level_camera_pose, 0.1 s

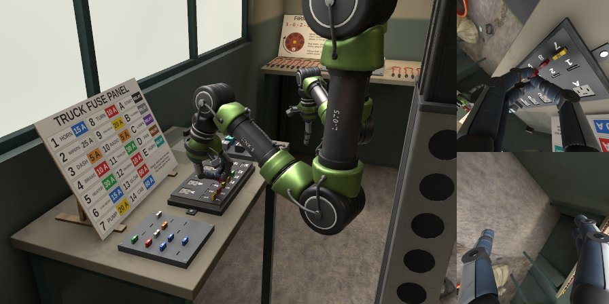R 282 570 1520, -12 78 61, -31 -61 73, 126, tips 0 -75 146, 12 74 147, -12 74 147. L -26 496 950, 31 88 35, -88 40 -24, 0, tips 0 4 143, 12 -8 146, -12 -1 144. Base. Camera 572, 0 41 91, 100 0 0
R570643630488578561469439573126t500500500i500500500m500500500 L493624488531588535412540476000t500500500i500500500m500500500 B500500500

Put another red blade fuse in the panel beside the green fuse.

L499624503533587536414543474000t500484491i500521489m500510495
